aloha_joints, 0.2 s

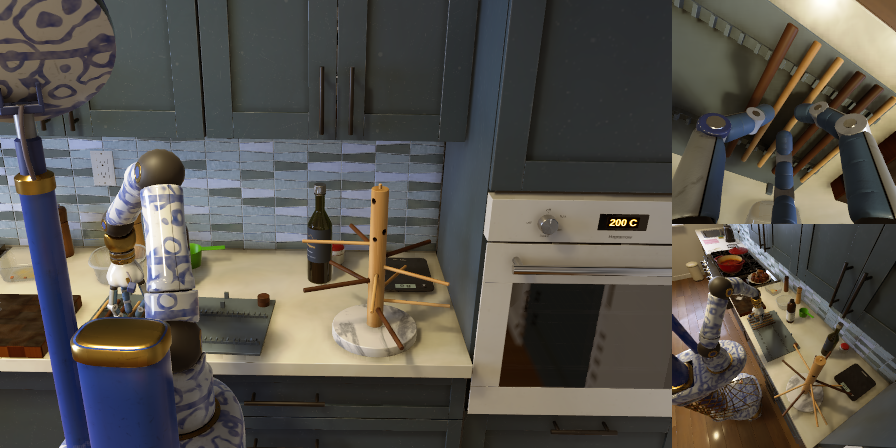R joints -13 26 25 110 -15 48 -45, 419 236 62, 1 -1 -100, -2 100 -1, 24, tips 0 -19 147, 18 10 147, -18 10 147. Torso joints 575. Base. Camera -969 -372 906, 92 5 -38, 6 -100 1
[-0.226, 0.446, 0.442, 1.915, -0.265, 0.833, -0.777, 0.17, 0.000, -0.019, 0.147, 0.018, 0.010, 0.147, -0.018, 0.010, 0.147, 0.575, 0.000, 0.000, 0.000]

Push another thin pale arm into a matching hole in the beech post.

[-0.228, 0.516, 0.419, 1.876, -0.295, 0.806, -0.782, 0.17, 0.000, -0.019, 0.147, 0.018, 0.010, 0.147, -0.018, 0.010, 0.147, 0.575, 0.000, 0.000, 0.000]
